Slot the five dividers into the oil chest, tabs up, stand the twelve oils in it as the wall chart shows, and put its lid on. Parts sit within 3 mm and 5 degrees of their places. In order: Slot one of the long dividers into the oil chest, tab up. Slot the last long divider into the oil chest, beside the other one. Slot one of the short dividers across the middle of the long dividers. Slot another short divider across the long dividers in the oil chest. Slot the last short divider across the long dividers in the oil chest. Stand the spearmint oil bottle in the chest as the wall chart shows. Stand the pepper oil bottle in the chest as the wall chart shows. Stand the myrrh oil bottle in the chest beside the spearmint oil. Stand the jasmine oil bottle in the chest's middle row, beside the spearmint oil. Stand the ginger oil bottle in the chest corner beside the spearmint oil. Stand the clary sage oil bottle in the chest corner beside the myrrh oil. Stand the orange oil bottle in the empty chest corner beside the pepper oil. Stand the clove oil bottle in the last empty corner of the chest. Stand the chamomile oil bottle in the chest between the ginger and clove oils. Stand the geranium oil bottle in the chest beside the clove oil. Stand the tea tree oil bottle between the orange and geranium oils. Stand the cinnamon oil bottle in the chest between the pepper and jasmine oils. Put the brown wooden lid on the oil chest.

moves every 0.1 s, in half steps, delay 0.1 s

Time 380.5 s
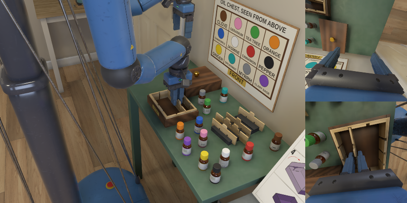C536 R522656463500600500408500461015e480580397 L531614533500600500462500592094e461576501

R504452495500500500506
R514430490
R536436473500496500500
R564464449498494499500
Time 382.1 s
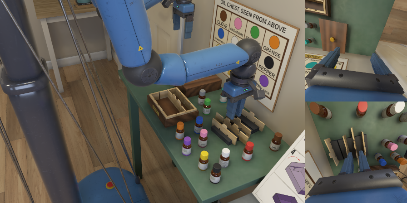C536 R567644428500600500413500450021e493579397 L531614533500600500462500592094e461576501

hold
R500516500
R499532502
R499544502
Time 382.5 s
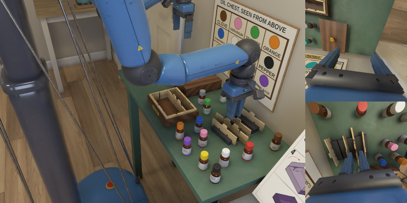C536 R567645428500600500413500450021e493579397 L531614533500600500462500592094e461576501

R500548500
R498538499
R498524499501500498480
R500512500
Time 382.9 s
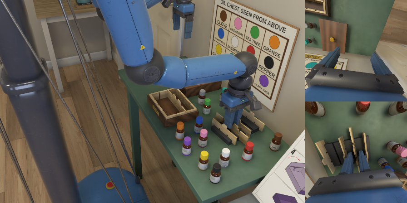C536 R566655429500600500413500450021e495578398 L531614533500600500462500592094e461576501

hold
hold
hold
hold
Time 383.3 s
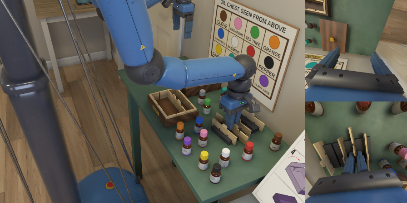C536 R567656429501600500413501450005e495578398 L531614533500600500462500592094e461576501

R500496500
R500484500
R498468499
R497440501
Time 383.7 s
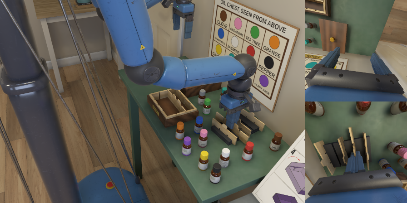C536 R567655429501600500413501450004e495578397 L531614533500600500462500592094e461576501

R490418505
R462426522501502503500
R433450540501504503500
R411474552501506503500
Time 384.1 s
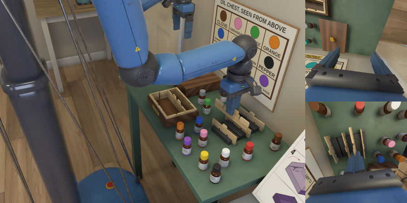C536 R563640431501600501413501451004e490579396 L531614533500600500462500592094e461576501

R395492562503508503500
R387500565505508504500
R388502564505508504500
R390502564505510504500
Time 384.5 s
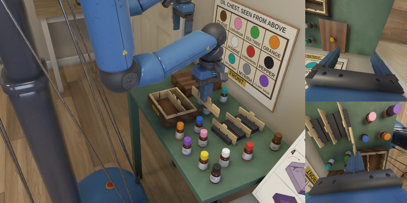C536 R541636444500600503411501455004e479581392 L531614533500600500462500592094e461576501

R392504563505508504500
R407516555503506503500
R427530544503504503500
R457536524
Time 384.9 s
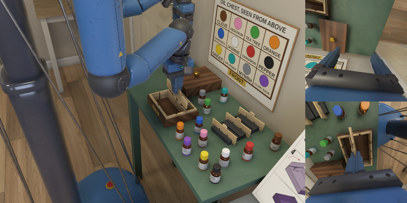C536 R517639458498600505408501461004e474581387 L531614533500600500462500592094e461576501

R485534508502502501500
R497520501
hold
hold
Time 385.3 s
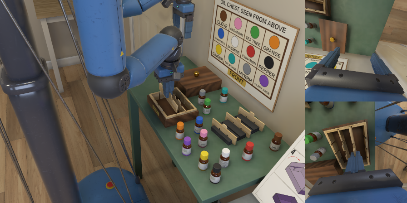C536 R513644460498600506407500462004e474581387 L531614533500600500462500592094e461576501

hold
R500504500
R500508500
R501508498
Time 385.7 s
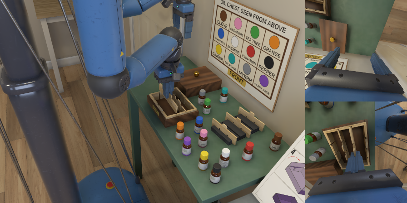C536 R513645460498600506408500462004e474581387 L531614533500600500462500592094e461576501

R501510496
R499512496
R499512497
R501514498496500499500
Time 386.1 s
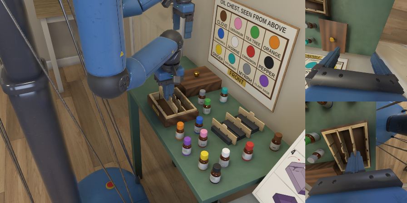C536 R513647459498600506408501462004e474581387 L531614533500600500462500592094e461576501

R501518498490500497500
R500522500490500497500
R500524500494500498500
R500522500498500499500
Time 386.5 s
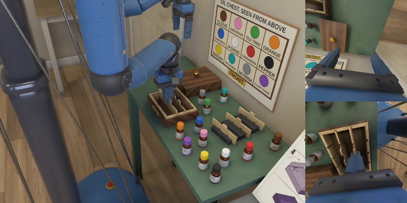C536 R513652460500600501408500462004e476581389 L531614533500600500462500592094e461576501

R498518499
R498512499
R500508500
hold
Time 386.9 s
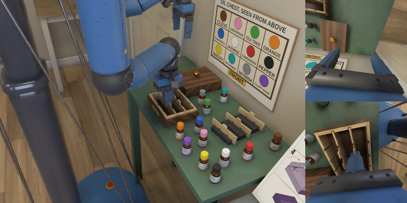C536 R513655460500600500408500462004e476581390 L531614533500600500462500592094e461576501

hold
R501502498500500500511
hold
hold
R500502500
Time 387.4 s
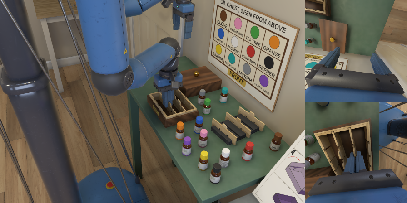C536 R513656460500600500408500462014e476581390 L531614533500600500462500592094e461576501

R499496502
R499482502
R500466500500500500506
R508444494
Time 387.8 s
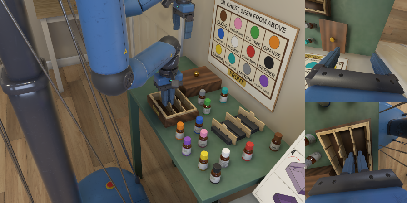C536 R513653460500600500408500462020e476581390 L531614533500600500462500592094e461576501

R523430488500498500500
R551446476500496500500
R581472462500494500500
R598492455500494500500
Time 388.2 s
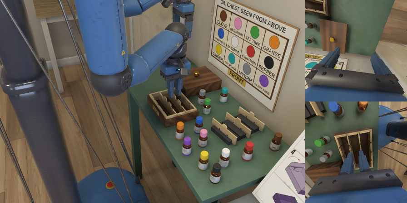C536 R521641456500600501409501460021e476581389 L531614533500600500462500592094e461576501

R607504454498494499500
R609508452498492499500
R610508450498492499500
R608508450498494499500
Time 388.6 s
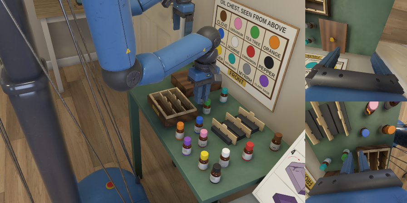C536 R545642445499600500411500455021e481580394 L531614533500600500462500592094e461576501

R605508451501494498500
R597506457501494498500
R583506461499494497500
R559504472
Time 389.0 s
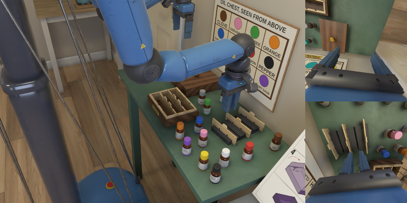C536 R567643435499600501413500451021e494578399 L531614533500600500462500592094e461576501

R536502484
R517500493
hold
hold
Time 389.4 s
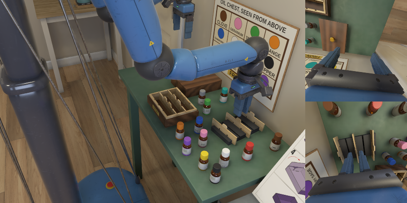C536 R574644432500600500413500450021e501577400 L531614533500600500462500592094e461576501

hold
R499514502
R499532502
R499544502
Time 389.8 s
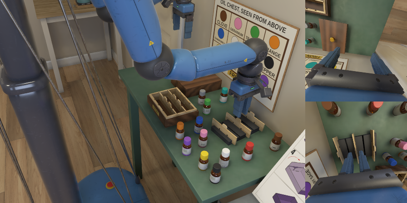C536 R573646432500600500413500450021e501577400 L531614533500600500462500592094e461576501

R499546502
R500538500
R500526500500500500480
hold
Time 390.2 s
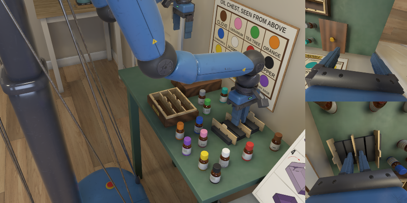C536 R574655433500600500413500450021e503576401 L531614533500600500462500592094e461576501

R500502500
hold
hold
hold
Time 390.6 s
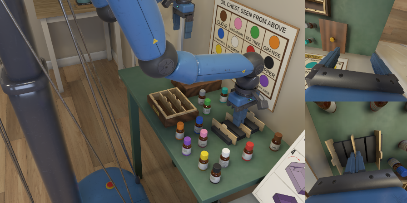C536 R574656433500600500413500450003e503576401 L531614533500600500462500592094e461576501

R500496500
R500482500
R498464499
R496436501
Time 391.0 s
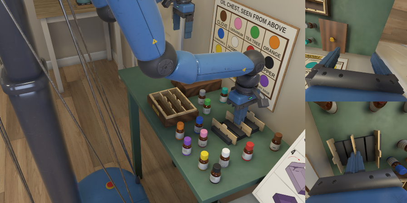C536 R574653433500600500413500450003e503576401 L531614533500600500462500592094e461576501

R488416505500504500500
R468428515502522501500
R450456526502542501500
R440480532502552501500
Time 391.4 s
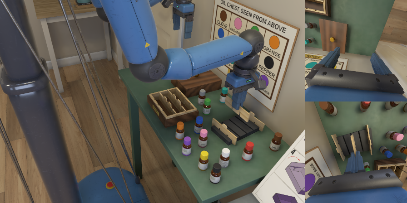C536 R569638435501600501408501460003e497577400 L531614533500600500462500592094e461576501

R435494532504558501500
R435500532504560501500
R437500533504558499500
R438500531504558499500
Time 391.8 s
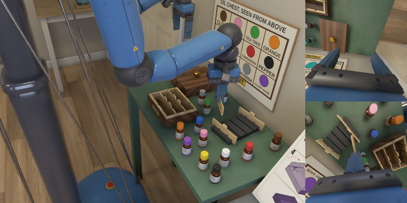C536 R555637442502600502400502504003e488580397 L531614533500600500462500592094e461576501

R438500531504560499500
R437500533504560499500
R437500533504558501500
R437500533504558501500
